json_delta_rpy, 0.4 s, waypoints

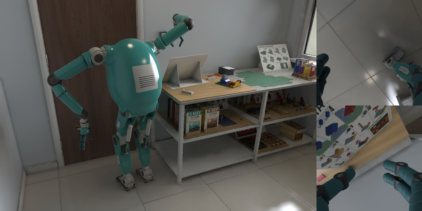R 206 -582 1126, -2 0 -100, 67 74 -1, 45, tips 0 -32 146, 12 31 147, -12 31 146. L -8 395 521, 0 -1 -100, 67 -75 1, 126, tips 0 75 145, 12 -74 147, -12 -74 147. Base. Camera -1643 853 1480, 77 -51 -38, -56 -83 0

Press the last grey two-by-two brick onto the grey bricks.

{"right": {"position": {"x": 9.9, "y": -101.2, "z": -120.8}, "rotation": {"roll": 0.4, "pitch": 0.1, "yaw": 24.9}, "thumb": {"thumb_x": 0.0, "thumb_y": 0.6, "thumb_z": 0.1}, "index": {"index_x": 0.0, "index_y": -0.1, "index_z": 0.1}, "middle": {"middle_x": 0.0, "middle_y": 0.1, "middle_z": -0.1}}, "left": {"position": {"x": 0.0, "y": 0.0, "z": -0.3}}, "base": {"forward": -0.1, "left": 0.0, "turn_left": 0.0}}
